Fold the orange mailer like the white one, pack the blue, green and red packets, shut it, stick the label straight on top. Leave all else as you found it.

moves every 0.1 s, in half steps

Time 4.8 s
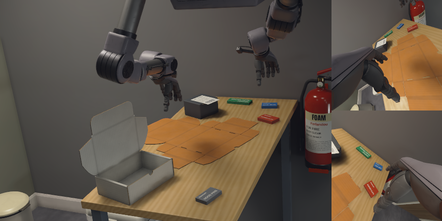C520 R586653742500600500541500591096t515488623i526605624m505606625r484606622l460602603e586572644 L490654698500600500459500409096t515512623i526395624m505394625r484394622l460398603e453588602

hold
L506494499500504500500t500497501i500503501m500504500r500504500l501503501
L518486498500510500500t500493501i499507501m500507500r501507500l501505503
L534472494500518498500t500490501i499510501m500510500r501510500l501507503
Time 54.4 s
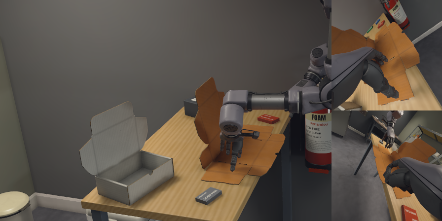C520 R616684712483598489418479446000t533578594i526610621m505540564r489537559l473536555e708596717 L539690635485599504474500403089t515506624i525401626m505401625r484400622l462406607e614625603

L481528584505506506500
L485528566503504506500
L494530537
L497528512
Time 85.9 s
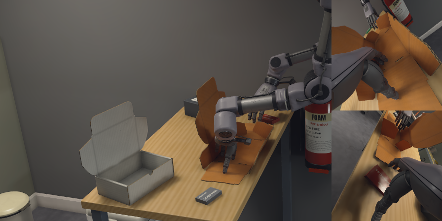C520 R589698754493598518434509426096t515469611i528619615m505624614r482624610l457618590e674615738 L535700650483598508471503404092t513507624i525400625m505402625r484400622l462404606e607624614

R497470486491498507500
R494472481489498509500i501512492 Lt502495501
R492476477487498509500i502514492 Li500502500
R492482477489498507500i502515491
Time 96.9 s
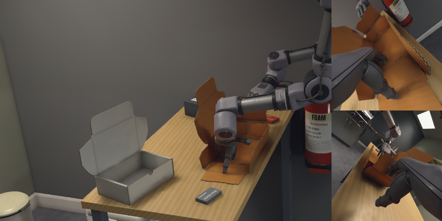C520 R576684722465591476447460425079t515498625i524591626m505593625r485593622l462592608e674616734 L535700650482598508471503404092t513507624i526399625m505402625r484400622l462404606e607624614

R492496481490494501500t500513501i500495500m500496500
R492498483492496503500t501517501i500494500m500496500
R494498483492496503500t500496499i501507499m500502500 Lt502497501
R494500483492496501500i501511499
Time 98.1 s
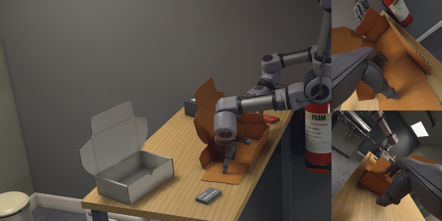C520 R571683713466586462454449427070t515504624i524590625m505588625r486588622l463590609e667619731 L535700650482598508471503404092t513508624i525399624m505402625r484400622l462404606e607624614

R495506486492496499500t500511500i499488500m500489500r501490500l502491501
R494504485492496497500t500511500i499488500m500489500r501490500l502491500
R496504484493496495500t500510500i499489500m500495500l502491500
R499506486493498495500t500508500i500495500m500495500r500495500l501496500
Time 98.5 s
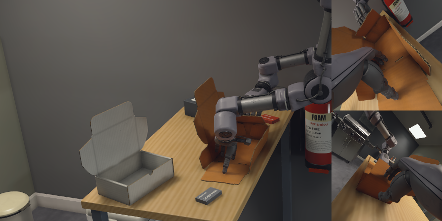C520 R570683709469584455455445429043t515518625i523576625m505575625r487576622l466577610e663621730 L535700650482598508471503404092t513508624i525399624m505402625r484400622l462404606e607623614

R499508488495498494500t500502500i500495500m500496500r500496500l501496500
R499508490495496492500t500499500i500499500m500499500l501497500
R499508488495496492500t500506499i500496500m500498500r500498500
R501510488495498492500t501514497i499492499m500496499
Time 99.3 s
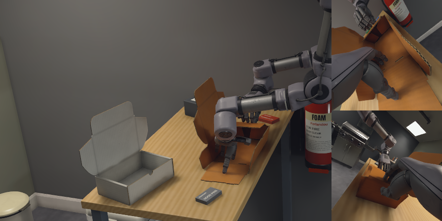C520 R568684705477583448452445432028t515527624i523570625m505570624r487572622l467573610e657622727 L535700650482598508471503404093t513508624i525399624m505402625r484400622l462404606e607623614

R505518493503500492500
R506522497507500493500m500503503
R508524503507498493500
R508530503507498493500
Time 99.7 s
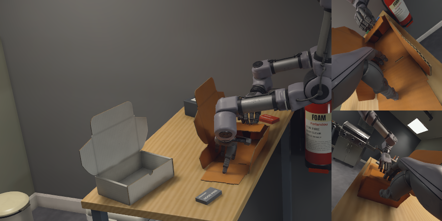C520 R568685705480584449451447431035t515523624i523571626m505574624r487574622l467573610e656623726 L535700650482598508471503404093t513508624i525399625m505402625r484400622l462404606e607623614

R508536501m500498503
R506540499r500496500
Rm500495503
R506538497507502489500i500498500m500493504r501494499
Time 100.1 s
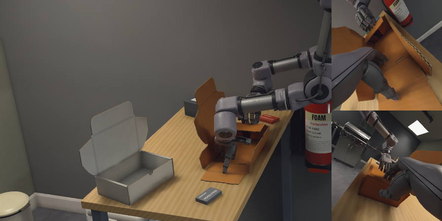C520 R568686705479583449453446431037t515523624i523573626m505577624r487576622l467573610e655623727 L535700650483598508471503404093t513509624i525400625m505402625r484400622l462404606e607623614

Rm500492504r501493499
Rm500491504r501492499
Ri500498499m500490504r501491499
R506534497i500498499m500489504
R506532497507502489500i500498499r501491498
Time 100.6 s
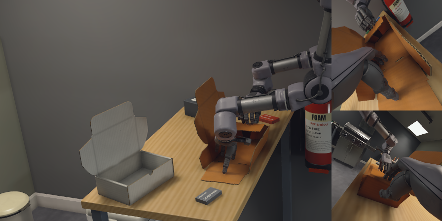C520 R568685705478583449453445431035t515523624i523571625m505575625r487573622l467573610e655623727 L535700650483598508471503404093t513509624i525400625m505402625r484400622l462404606e607623614

R506526495i500499500m500489503r501492498
R503520494505502491500i500501501m500489502r501493498
R503516492m500489501
R505510493503502494500r500498500
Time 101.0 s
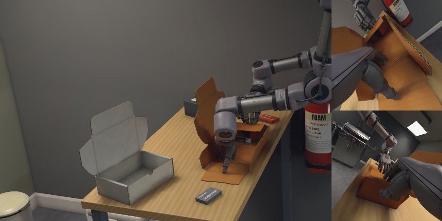C520 R567684705478583449452445431033t515523624i523571626m505570627r488565620l467573610e656623727 L535700650483598508471503404093t513508624i525400625m505402625r484400622l462404606e607624614

R505506493m500492500r500504501
R506504495501502494500r499506501
R508510499501500494500m500497500 L510528497
R511516505503500492500m500499500r500503501
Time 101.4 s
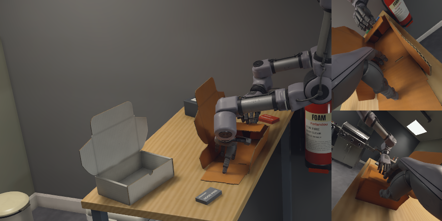C520 R567684704479583449451446432032t515523624i523572626m505568628r487571621l467573610e656623726 L535700650483598508471503404093t513508624i525399624m505402625r484400622l462404606e607624614

R511522507505500491500m500500499
R511528507505498493500m500499499
R511532505507498493500m500496498
R508536503
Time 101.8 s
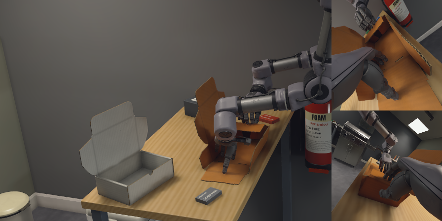C520 R568685705480584450451447431036t515523624i523572626m505576626r487573622l467573610e656623727 L535700650483598508471503404093t513508624i525399624m505402625r484400622l462404606e607623614

R508538501m500491499
R508540501m500490499r500498500
R506540501i500499499m500488499r500497500
Rm500486499r500496501
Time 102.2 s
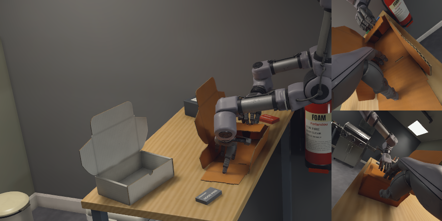C520 R568686706478583449453445431038t515523624i523573625m505578625r487575621l467573610e655622727 L535700650483598508471503404093t513508624i525399625m505402625r484400622l462404606e607623614

Rm500485499r500495501
Ri500498500m500484499r501494501
Rm500482499
R506532497507504489500i500497500m500481499r501493501
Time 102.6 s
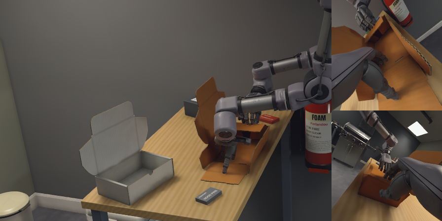C520 R568686706478583449453445431037t515523624i523572625m505577625r487574622l467573610e655623727 L535700650483598508471503404093t513508624i525399625m505402625r484400622l462404606e607623614

R504524496507504491500m500480498
R501516494505506493500r501493500
R501508492504506496500i500500499m500481497
R504500498500506500500i500501500
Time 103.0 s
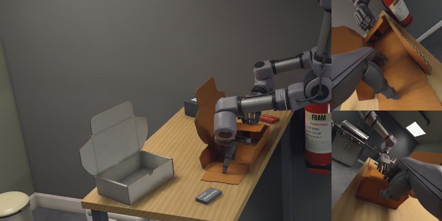C520 R567685704474582449452444433031t515523624i523570625m505567625r487567622l467573610e657623726 L535700650482598508471503404092t513508624i526399624m505402625r484400622l462404606e607624614

R506492503496504502500r500502500
R509490511494504503500m500492498r500504500
R512492515494502503500r500504500
R511498513496502502500m500499499
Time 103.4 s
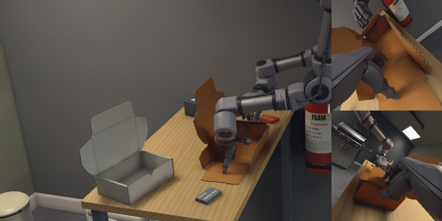C520 R568682706470579446453439436027t515523624i523571625m505558623r487571622l467573610e660622729 L535700650482598508471502404092t513508624i526399624m505402625r484400622l462404606e607624614

R507502507498500500500m500501500 L510530499
Rm500510502r500501500
Rm500512502
Rm500510502
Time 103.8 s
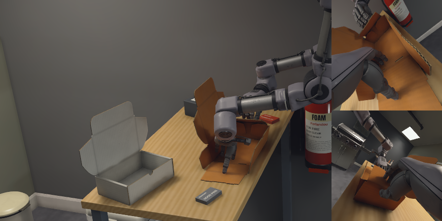C520 R568682706470579446453438437032t515523624i523571625m505567625r487572622l467573610e660621730 L535700650482598508471503404093t513508624i526399624m505402625r484400622l462404606e607623614

R504504504m500508501
R507506507
R509508513502498498500m500504500
R510510517m500501500
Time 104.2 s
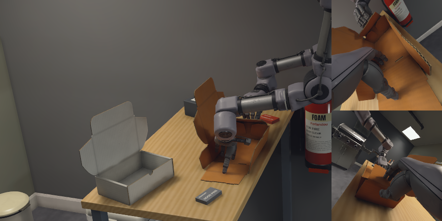C520 R569683708471579446453439436035t515523624i523572625m505574625r487572622l467573610e660621731 L535700650482598508471502404093t513508624i526399624m505402625r484400622l462404606e607623614

R510514515504498496500m500498500
R507516507507498491500
R502516498509498489500
R497518490509498489500m500496500
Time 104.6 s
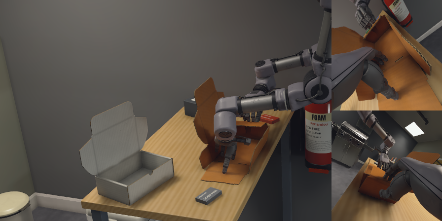C520 R570685709476583449451444433036t515523624i523571625m505575626r487572622l467573610e659621731 L535700650483598508471503404093t513508624i526399624m505402625r484400622l462404606e607623614

R495516486
R494514485504500496500m500494499
R496510484m500492499
R499504486m500491499r500497499
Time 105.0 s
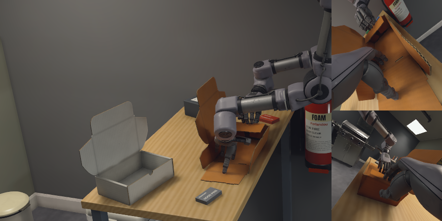C520 R568685706477584450451446432035t515523624i523571625m505573625r487572622l467573610e657622727 L535700650483598508471503404093t513508624i526399624m505402625r484400622l462404606e607623614

R501502488500500496500
R505500489500498496500m500495500r500499500
R508504497502498496500r500501500
R508514503503498494500
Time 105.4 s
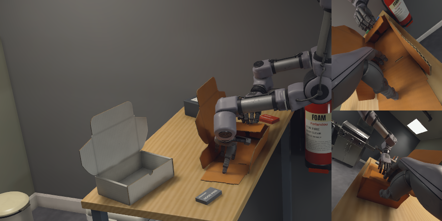C520 R568685705479584450450447432033t515523624i523571625m505570625r487571621l467573610e657623726 L535700650483598508471503404093t513508624i526399624m505402625r484400622l462404606e607624614

R509522507503498494500m500498500
R509526507505498493500
R509530505
R508532501
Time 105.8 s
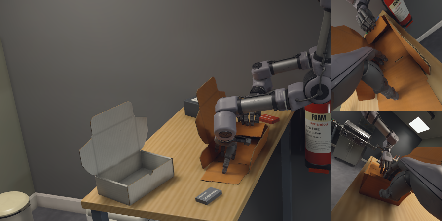C520 R568687705481585450451448430036t515523624i523572625m505576626r487576621l467573610e655623726 L535700650483598508471502404093t513508624i526399624m505402625r484400622l462404606e607623614

R508528503m500491499r500496501
Rr501494501
Rm500488499r501492500
Rm500487498l500499500
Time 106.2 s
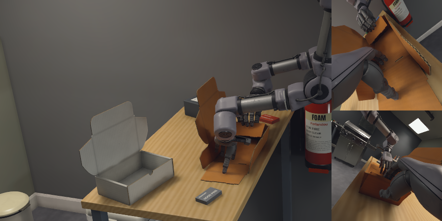C520 R568688705480584450451447431037t515523624i523573625m505576626r487576622l467573610e654623726 L535700650483598508471502404093t513508624i526399624m505402625r484400622l462404606e607623614

Ri500497500r501490499
R510522503m500486497r501490499
R510518503i500497500m500485497r501489499
R510514501503502494500i500497500r501489498
R508508499m500485497r501489498
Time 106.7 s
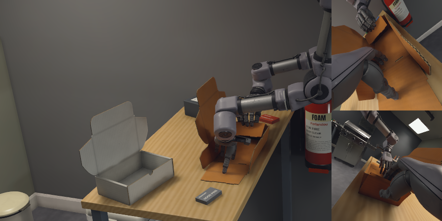C520 R567687705479584450451447431034t515522624i523571626m505573626r487573622l467572610e655623726 L535700650483598508471502404093t513508624i526399624m505402625r484400622l462404606e607624614

R508502499502502496500m500486496r501490498 L512528499
R510498497500502498500i500501500
R508494497
R508490499498500498500m500493497r500497499
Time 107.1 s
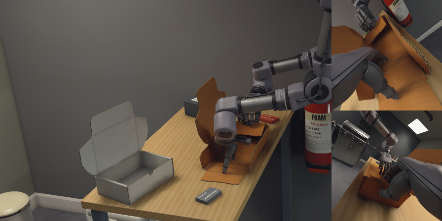C520 R567686704479584450451447431030t515523624i523570626m505566624r488565621l467572610e656623725 L535700650482598508471502404093t513508624i526399624m505402625r484400622l462404606e607624614

R506492501i500501500m500496498r500500499
R509504505500500496500m500499499r500505501
R507514507501500494500m500502501r499507502
R509518507504500496500m500502501 L510530499
